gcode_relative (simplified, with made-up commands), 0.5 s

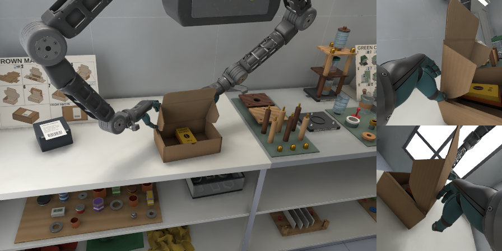R 129 -36 107, 6 41 -91, -25 89 38, 64, tips 7 1 123, 24 81 126, 4 79 126, -12 79 122. L 119 156 116, 18 -68 -71, -58 51 -64, 54, tips 12 -10 125, 21 -79 125, 4 -79 125, -12 -80 122. Base. Camera -872 456 762, 77 -33 -55, -37 -93 5

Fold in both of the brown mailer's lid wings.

T1 G91 G1 X-11.6 Y-2.4 Z-8.0 A-16.6 B-3.2 C-4.2 S50.7
T1 M100 (thumb) 6.4 11.4 0.9
T1 M100 (index) -3.2 -1.2 -0.6
T2 G91 G1 X12.9 Y-5.8 Z31.3 A6.5 B7.2 C-8.9 S50.2
T2 M100 (thumb) 4.5 -8.5 0.3
